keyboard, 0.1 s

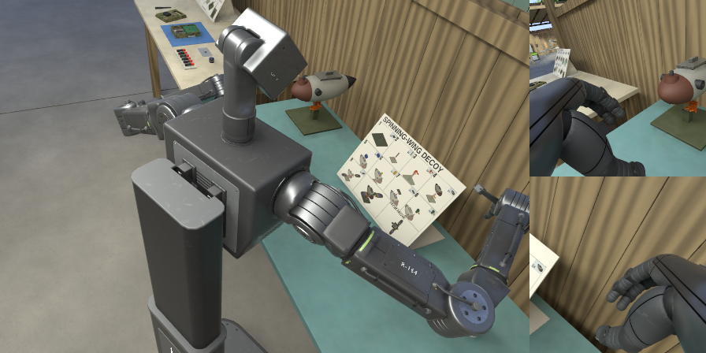R 661 757 744, -2 94 33, 79 -19 59, 25, tips 13 20 105, 20 58 106, 5 58 105, -8 34 55, -18 33 50. L 16 800 1319, 55 79 27, 4 30 -95, 50, tips 12 -7 104, 20 -70 105, 6 -70 105, -8 -34 55, -18 -33 50. Base. Camera 1888, 5 67 74, 100 -8 0

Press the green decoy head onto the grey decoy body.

L> x1 B -4 -5 -0.3
